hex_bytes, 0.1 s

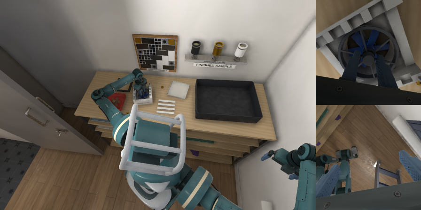R 484 772 144, 0 100 0, 75 0 -67, 110. L -198 984 774, 0 100 0, 59 0 81, 29. Base. Camera 1055, -6 84 55, 100 7 0

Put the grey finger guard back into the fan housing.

8008008008008008000008027FF7B4800800800AE0800800800
